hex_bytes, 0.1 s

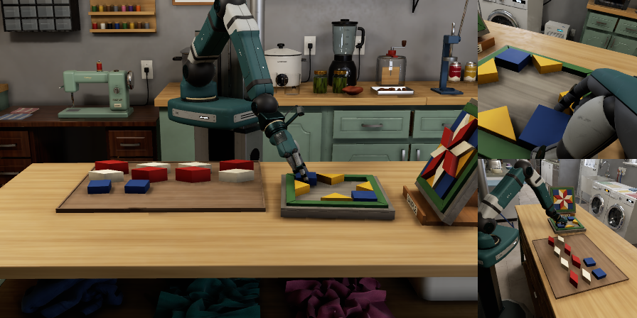R 180 455 1451, 51 86 -7, -11 -1 -99, 35, tips 15 12 125, 15 80 126, 6 44 69. Base. Camera 506, 0 27 96, 100 1 0

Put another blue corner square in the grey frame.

7FB7F47FE800800800AD8800800800800800800800800800800800800
